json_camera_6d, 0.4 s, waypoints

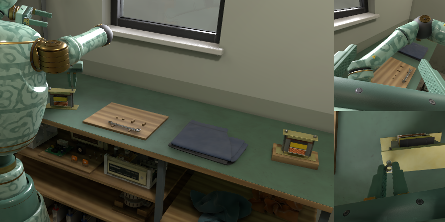R -484 -136 1860, -6 90 43, -99 1 -16, 12. L -537 -409 1626, 96 17 22, 10 55 -83, 110. Base. Camera 815, 7 -91 -42
{"right": {"position": [-0.484, -0.136, 1.860], "rotation": [0.146, 0.429, -0.891, -0.987, 0.008, -0.158], "gripper": 0.012}, "left": {"position": [-0.537, -0.409, 1.626], "rotation": [0.261, -0.818, -0.513, 0.097, 0.551, -0.829], "gripper": 0.110}, "base": [0.000, 0.000, 0.000]}

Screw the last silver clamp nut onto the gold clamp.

{"right": {"position": [-0.485, -0.124, 1.866], "rotation": [0.146, 0.430, -0.891, -0.988, 0.008, -0.157], "gripper": 0.000}, "left": {"position": [-0.537, -0.409, 1.627], "rotation": [0.261, -0.817, -0.514, 0.097, 0.552, -0.828], "gripper": 0.110}, "base": [0.000, 0.000, 0.000]}
